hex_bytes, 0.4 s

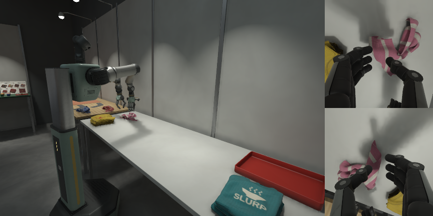R -323 394 1677, 3 100 8, -26 8 -96, 28, tips 0 -23 145, 23 22 146, 0 22 146, -23 22 146. L -478 396 1795, 8 99 7, 92 -10 39, 29, tips 0 24 145, 23 -22 146, 0 -23 146, -23 -22 147. Base. Camera 533, 0 22 98, 100 -1 0

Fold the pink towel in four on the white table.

81F7F487F7DB7F8706C7B80080080080080080080080080080080080082386B88581F7C2B0CC68800800800800800800800800800800800800800800800
